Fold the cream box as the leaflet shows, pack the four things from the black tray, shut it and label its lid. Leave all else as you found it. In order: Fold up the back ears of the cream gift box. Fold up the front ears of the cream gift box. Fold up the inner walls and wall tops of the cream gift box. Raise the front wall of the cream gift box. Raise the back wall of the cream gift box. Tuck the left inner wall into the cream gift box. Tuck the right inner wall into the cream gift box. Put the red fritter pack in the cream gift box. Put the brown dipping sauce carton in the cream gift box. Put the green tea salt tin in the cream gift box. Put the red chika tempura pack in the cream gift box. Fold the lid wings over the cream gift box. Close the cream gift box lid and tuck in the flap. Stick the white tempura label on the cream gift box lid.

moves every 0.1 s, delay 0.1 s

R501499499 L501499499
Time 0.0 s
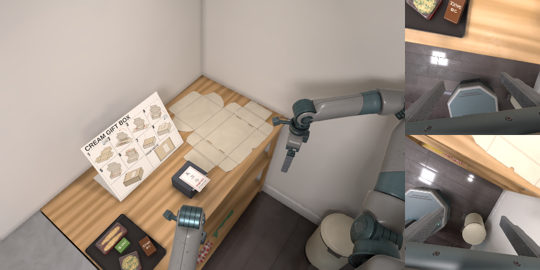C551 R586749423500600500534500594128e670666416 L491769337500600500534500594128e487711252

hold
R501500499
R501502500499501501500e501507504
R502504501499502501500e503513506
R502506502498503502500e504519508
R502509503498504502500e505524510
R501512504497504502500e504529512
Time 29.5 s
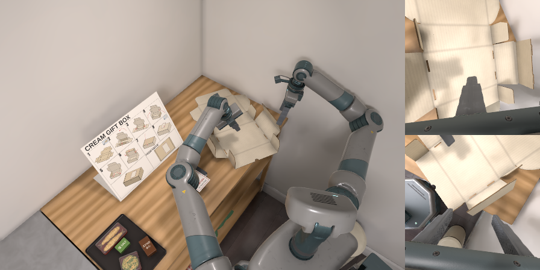C551 R592757487487599498527505596090e667725448 L544772482542586528579450535000e483728385

R499503474503464493500 L553525517506499489500
R492507472503464493500 L546527514506499491500
R487512473503465494500 L537529510505499493500e526525502
R488523479502474496500 L525528505504500495500e516515501
R491532487501485498500 L517525502e510501501
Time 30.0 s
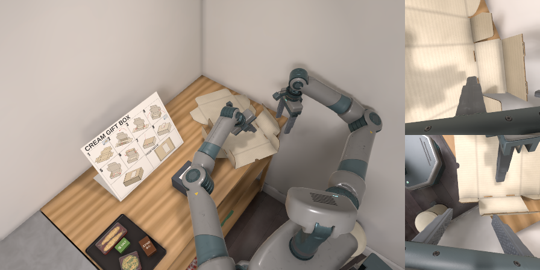C551 R592759477497600499478500598090e666726449 L564783489553578535571437532000e496740387

R494536492500493499500e504508497 L510523500502500498500e504490502
R497526496 L504521500e505495502
L499514499500499499500e504500501
hold
R500499499500500500500
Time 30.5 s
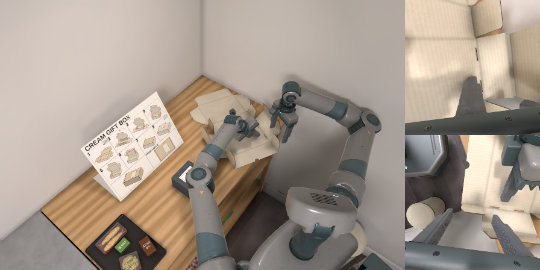C551 R589772472500600500459500591090e666729448 L571794491556574537568433530000e497739388

hold
hold
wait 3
R499499500
hold
hold
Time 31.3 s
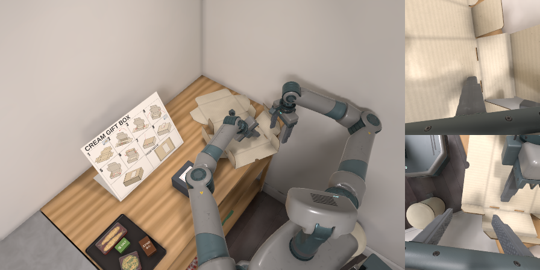C551 R589772472500600500459500591090e666729448 L571794491557573537567433530000e497740388

hold
R500502499
R500513499 L498505498
R501526499 L498507498
R501536499501499500500 L498508498
R500537501 L498509498
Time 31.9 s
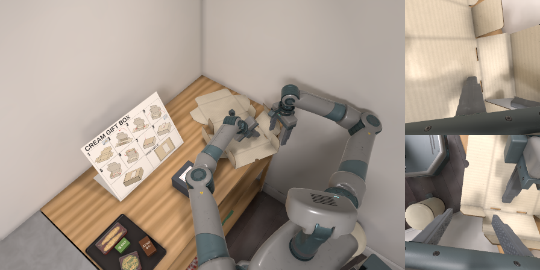C551 R589777473500600500459500591090e667730448 L571794491557573537567432530000e497740388

R496526508
R492510516
R488493524
R486482529
R482479537
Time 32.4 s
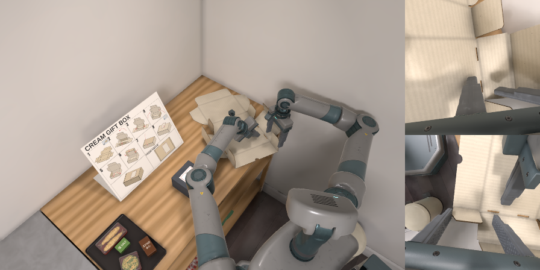C551 R587784478501600499458501591092e665733449 L570794491557573538567432530000e497740388

R479482542
R478490544e469498515
R479500542e471499513
R483509536
R487514528
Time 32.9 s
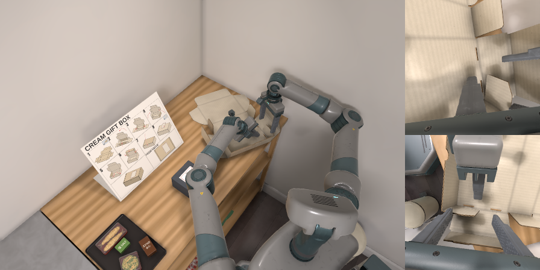C551 R579778494501600498458502591090e651732456 L570794491557573538567432530000e497740388

R492512517
R496510509 L498506496
L490493494499500502500
L481477491e475479497
L476463486500499503500e463469494
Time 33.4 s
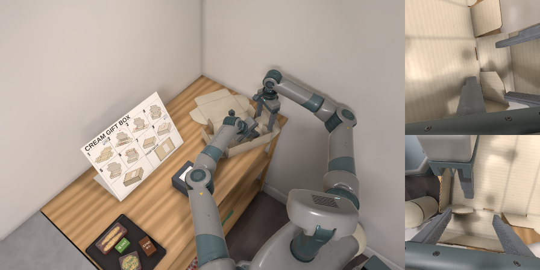C551 R577779499501600496458504591091e645733458 L569793490556573538567433530000e497740388

L482451483502497503500e463461494
Re508503497 L496451478504496503500e466459492
L507456475505494503500
L518469475505495502500
L524485477505495502500
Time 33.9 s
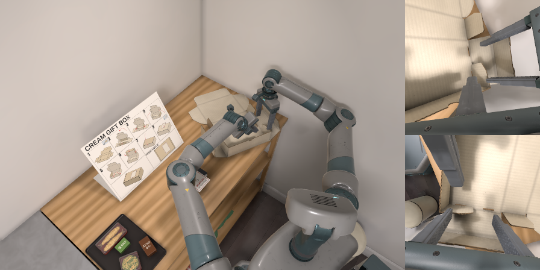C551 R577779499502600497458504591091e645733458 L565774482550573546568434531000e481724384

L527501483504496502500
L526510488
L519510493501499500500
hold
L502502499
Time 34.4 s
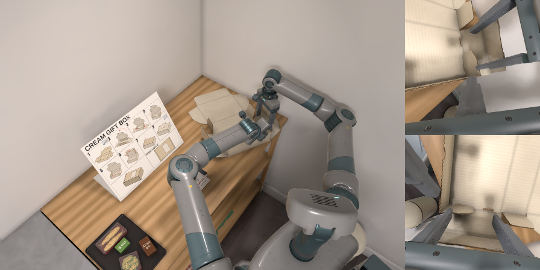C551 R577779499502600497458504591091e645733458 L575774476546572551568434531000e482716384

hold
hold
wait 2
L500500501
L500501502
hold
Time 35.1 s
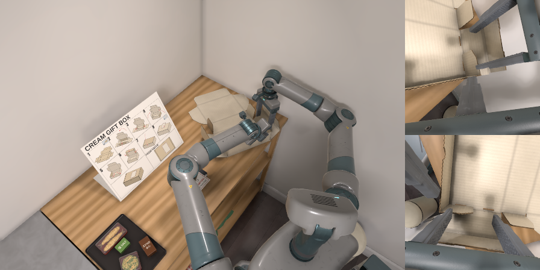C551 R577779499502600497458504591091e645733458 L576775476547572551568434531000e482716384

hold
hold
L497502502501499500500
L496504504
L496510504e499504499
L497513503500499499500
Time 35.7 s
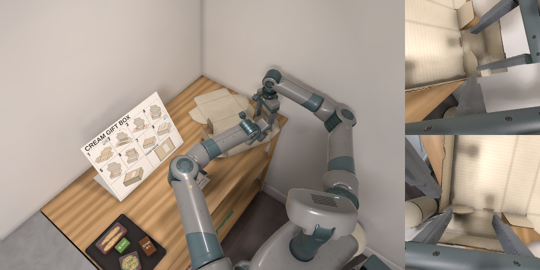C551 R577779499502600497458504591091e645733458 L575776477546572552568434531000e483717385

L498513502
R498507504
R496495509
R493483516503499502500
R486475530e479485507
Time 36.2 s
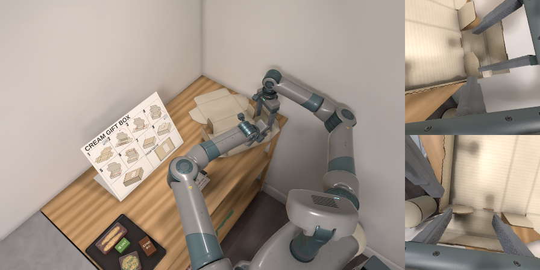C551 R577779499502600497458503591091e645732458 L575777478547570553567432531000e482718384

R481473539e466477511
R476482548e452478511
R475495553
R479512546
R486526534
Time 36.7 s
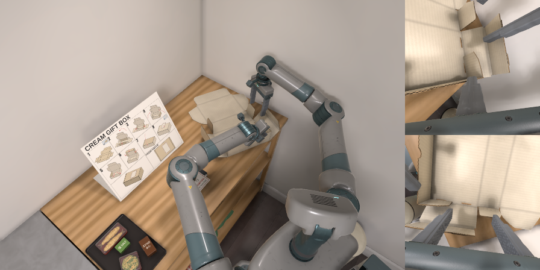C551 R568771517500600499457501590090e629725462 L575777478547570553566432531000e482718384

R494536518
R500539506
R505529493
R509512483
R511493475499500499500
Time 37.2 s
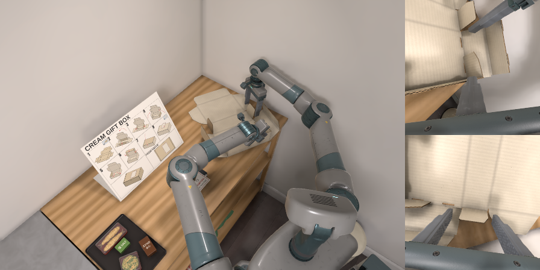C551 R565784525500600500457500590090e622730463 L575777478547570553566432531000e482718384

R512482469497500498500
R515478462493500497500
R518481455490500496500e519488497
R520490454490500495500e523487495
R519499456492500496500
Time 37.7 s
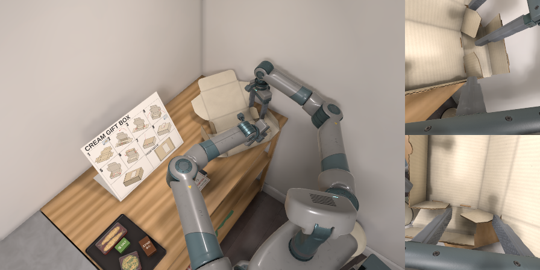C551 R570777513501600497457503590092e633729462 L575777478548570553566432531000e482718384

R517507461
R514510468497500499500
R509511479500500501500
R506512488503500501500
R503514493504500502500
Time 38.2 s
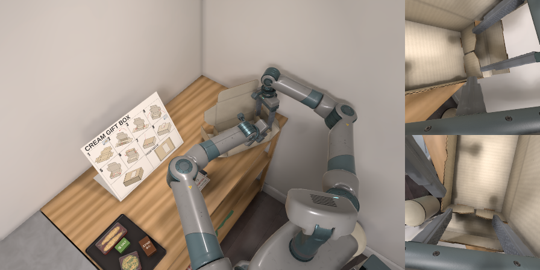C551 R576778499503600495457506590091e645727458 L575777478547570553566432531000e482718384

R503515495503500501500
R502514496501500501500
L498508501
L496497499
L492485496498500503500
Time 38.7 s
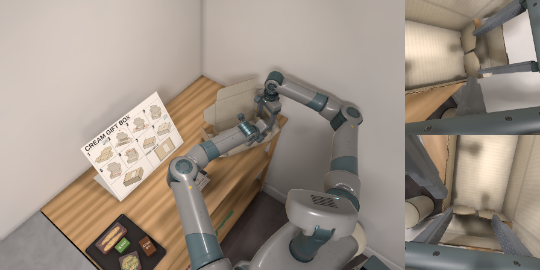C551 R577778498499600500457499590089e649728457 L575777478548570553566432531000e482718384

L479474493495500508500
L465467491492501512500
L455469488490502515500e495463492
L448475486490502515500
L442483484490502513500
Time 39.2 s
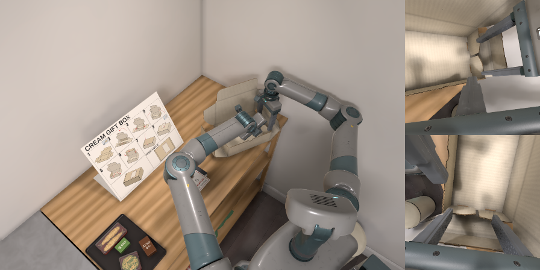C551 R577778497500600499457501590089e649728457 L567769475541577548573440534000e480708382

L440489483491501512500
L438492483492501511500
L439493483492501511500e480486487
L439493483492501511500e481487487
L438494484492501510500e482488487
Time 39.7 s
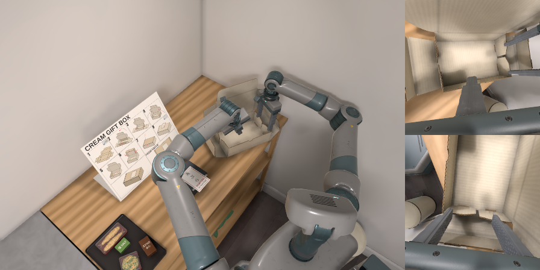C551 R577778497500600499457501590089e649728457 L539762468525590535584462539000e471700377

L438495486493501508500e479493486
L438497489495501505500e475500486
L439500493496501502500e473507486
L439503497497501499500e473510486
L439504499
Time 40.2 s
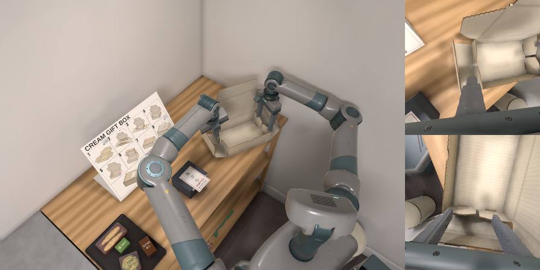C551 R577778497500600499457501590089e649728457 L512760462516595526587474541000e460697370

L443504499499500498500
L460503499
hold
L495500500500500500500
L500499500
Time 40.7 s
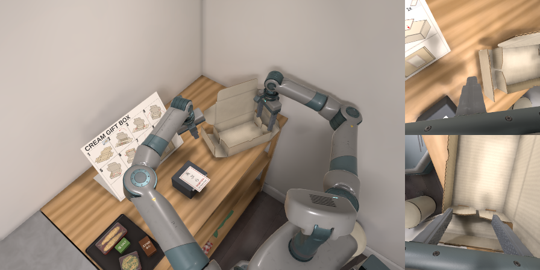C551 R577778497500600499457501590089e649728457 L492761461519595525587472541000e451701365

hold
L500503500500500500540
L500519500501500499540
L499539501501500497540
L498553501502500496513e488536499
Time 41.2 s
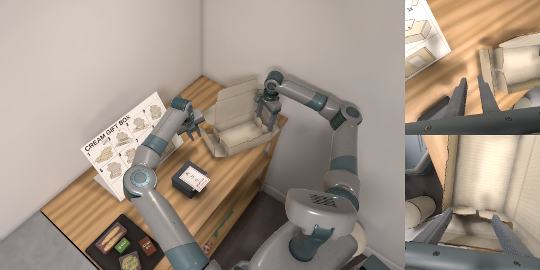C551 R577778497500600499457501590089e649728457 L492763461519595525587472541039e451702365

L499556502502500495500e490535499
L507548504504500496500e493530499
L516535509506499495500
L527513514509498495500
L532493518512496493500
